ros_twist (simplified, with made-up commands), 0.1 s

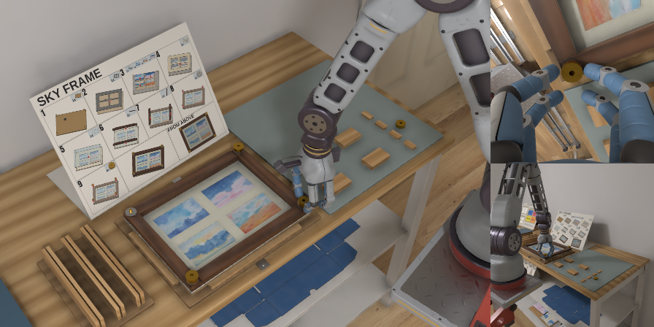R 646 114 861, 0 0 -100, 86 -50 0, 28, tips 18 -22 147, 18 22 147, -18 19 146, -18 -20 146. Base. Camera 155 914 1919, 45 -53 -72, -76 -65 0

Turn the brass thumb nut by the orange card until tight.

twist: {linear: {x: 0.037, y: -0.002, z: 0.000}, angular: {x: 0.02, y: 0.00, z: 2.15}}
gripper: {position: 0.028}
thumb: {thumb_x: 0.000, thumb_y: 0.000, thumb_z: 0.000}
index: {index_x: 0.000, index_y: 0.000, index_z: 0.000}
middle: {middle_x: 0.000, middle_y: 0.000, middle_z: 0.000}
ring: {ring_x: 0.000, ring_y: 0.000, ring_z: 0.000}
cmd_vel: {linear: {x: 0.000, y: 0.000}, angular: {z: 0.00}}
